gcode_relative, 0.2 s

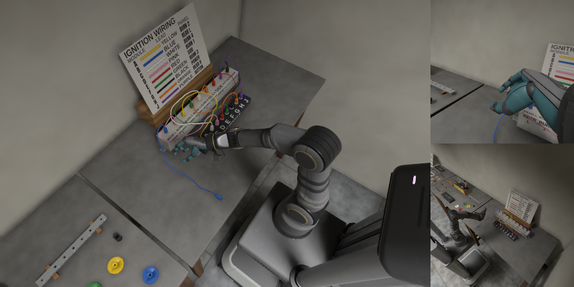R 496 91 1057, 26 66 -71, 93 3 37, 16, tips 13 19 104, 13 59 105, 5 37 62. Base. Camera 136 379 1873, 31 -43 -85, -81 -59 1

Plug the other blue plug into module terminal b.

G91 G1 X-14.5 Y14.1 Z-0.3 A-3.3 B-1.2 C7.6 S16.8
